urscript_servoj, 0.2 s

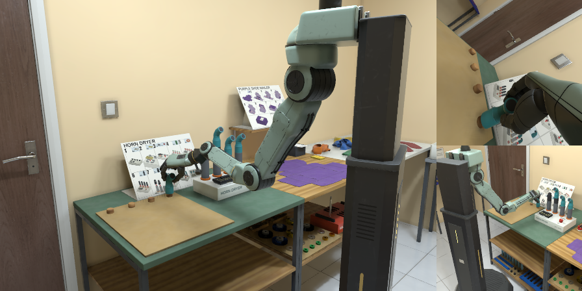R joints 23 27 75 41 -50 -70, 807 -178 103, 52 -16 -84, 78 50 39, 24, tips 20 34 148, 31 78 150, 7 76 149, -13 49 74. Torso joints 609. Base. Camera -232 968 584, 54 -82 -21, -84 -55 -2
servoj([0.3984, 0.4779, 1.3059, 0.7079, -0.8740, -1.2263])
rq_move(202)
set_thumb([0.020, 0.034, 0.148])
set_index([0.031, 0.078, 0.150])
set_middle([0.007, 0.076, 0.149])
set_ring([-0.013, 0.049, 0.074])
set_torso([0.609])
set_base([0.000, 0.000, 0.0000])

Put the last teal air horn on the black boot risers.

servoj([0.3983, 0.4875, 1.3587, 0.6761, -0.9223, -1.1754])
rq_move(235)
set_thumb([0.022, 0.057, 0.140])
set_index([0.029, 0.064, 0.146])
set_middle([0.007, 0.066, 0.145])
set_ring([-0.013, 0.050, 0.071])
set_base([0.000, 0.000, -0.0001])
